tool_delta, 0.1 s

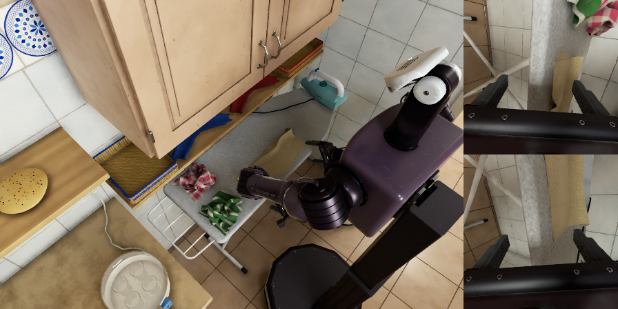R 362 1254 912, -61 55 57, -40 -83 37, 100. L 138 1254 664, -62 55 57, -40 -84 37, 100. Base. Camera 2140, -1 81 58, 100 2 0

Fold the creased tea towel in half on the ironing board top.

R501495521499500500500 L502494521500500500500 B500500500
